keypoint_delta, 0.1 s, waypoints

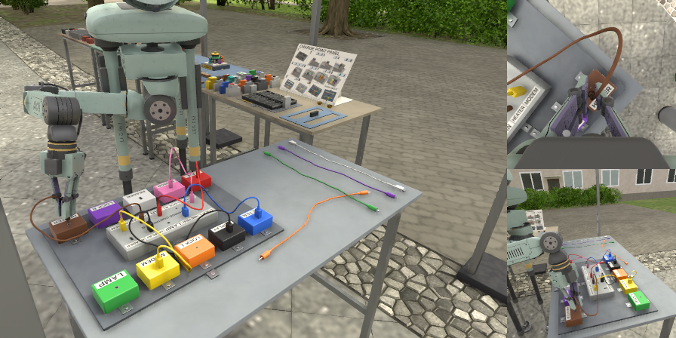R -457 537 779, -4 96 -27, -99 0 14, 11. Base. Camera 628, 2 46 89, 100 -3 0

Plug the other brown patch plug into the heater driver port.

R499507499494501503511501500 B500500500
